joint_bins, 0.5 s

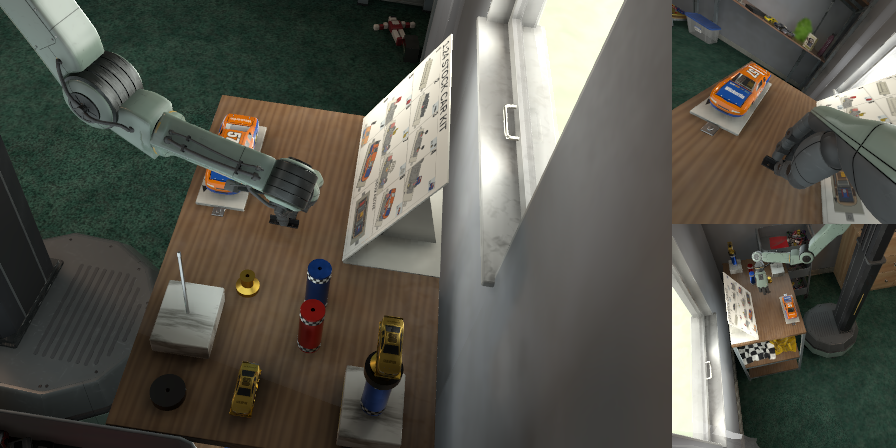R joints 14 28 61 36 -99 -97, 597 -12 834, -8 0 -100, 6 100 0, 0, tips 19 48 148, 31 63 149, 7 64 149, -13 49 72. Torso joints 734. Camera 760 -844 1850, -5 63 -77, 98 18 9

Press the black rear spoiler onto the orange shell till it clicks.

98 92 205 136 109 172 0 128 128 128 128 128 128 128 128 128 128 129 125 128
